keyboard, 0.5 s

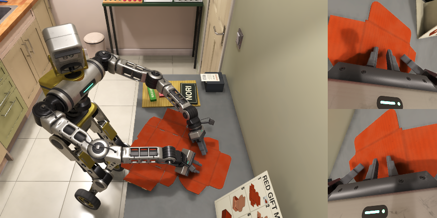R 162 1028 613, 68 73 13, -36 47 -81, 24. L 204 1028 708, 36 73 -59, -36 -47 -80, 24. Base. Camera 1053, 0 71 70, 100 0 0

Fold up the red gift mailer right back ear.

R> a19 r52 s38 k2 j1 L> d17 r52 w39 i2 l1
